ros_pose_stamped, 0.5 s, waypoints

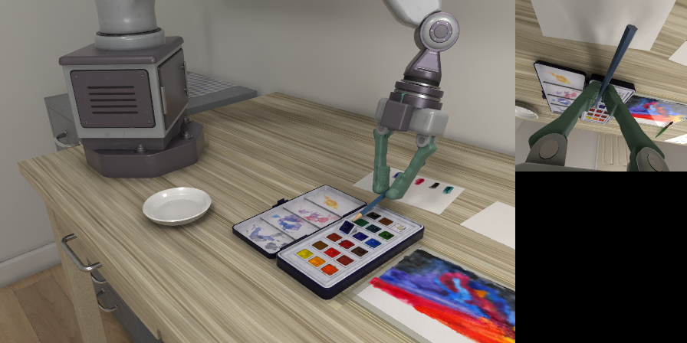R 432 -230 797, -23 -21 -95, 69 -72 0, 6. Camera 295 -799 1098, -8 90 -43, 100 8 -3
pose: {position: {x: 0.4317, y: -0.2299, z: 0.7975}, orientation: {x: 0.916, y: 0.368, z: -0.147, w: 0.057}}
gripper: {position: 0.0056}

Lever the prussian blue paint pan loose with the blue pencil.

pose: {position: {x: 0.4334, y: -0.2282, z: 0.7941}, orientation: {x: 0.916, y: 0.368, z: -0.147, w: 0.057}}
gripper: {position: 0.0000}
